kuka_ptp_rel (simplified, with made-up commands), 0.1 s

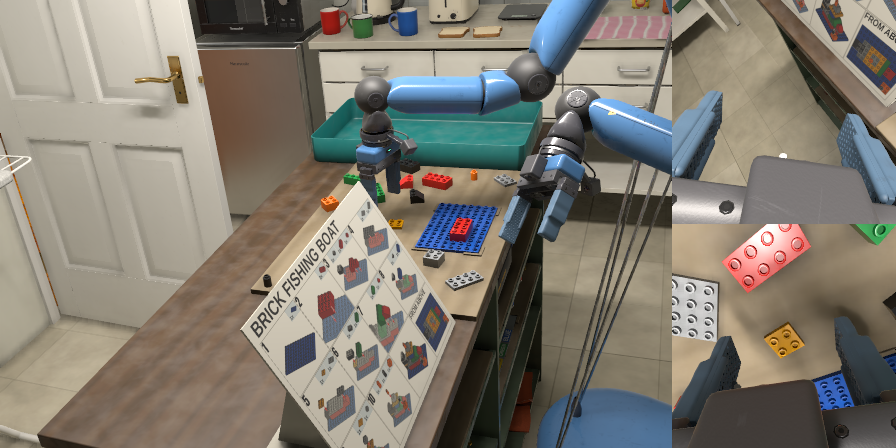R joints -19 26 72 0 -98 42, 565 -44 936, 0 0 -100, -38 -93 0, 78. L joints -28 -40 144 -52 -101 46, 256 318 1055, 34 70 -63, 59 -68 -44, 94. Torso joints 793. Base. Camera 228 1400 1657, 26 -85 -46, -96 -24 -11

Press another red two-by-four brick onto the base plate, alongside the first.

R: PTP_REL {A1 1.36, A2 3.16, A3 -6.02, A4 0.33, A5 2.88, A6 -8.80}
L: PTP_REL {A1 -0.12, A2 -0.05, A3 0.04, A4 -0.02, A5 -0.07, A6 0.09}
